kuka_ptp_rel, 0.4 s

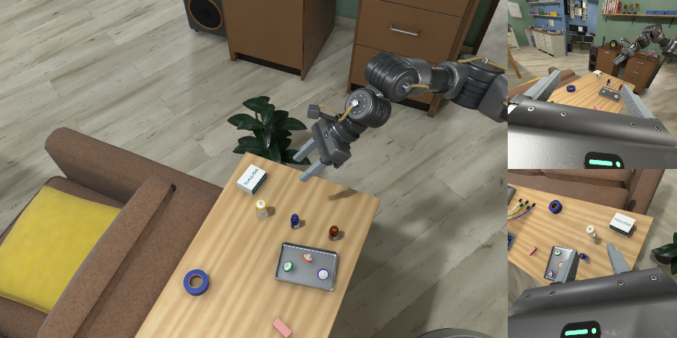R joints 77 36 -57 92 -71 -17 -79, 676 -175 171, 52 45 -73, 57 -81 -9, 52. L joints 15 59 15 121 -48 16 -110, 514 329 290, 61 -79 -7, -79 -60 -13, 110. Torso joints 679. Camera 460 371 1033, 30 -47 -83, -90 -44 -8

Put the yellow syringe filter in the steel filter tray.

R: PTP_REL {A1 5.51, A2 -14.62, A3 -11.40, A4 -22.46, A5 0.12, A6 -1.26, A7 -1.64}
L: PTP_REL {A1 -0.02, A2 -0.04, A3 -0.01, A4 0.20, A5 0.01, A6 -0.16, A7 0.06}
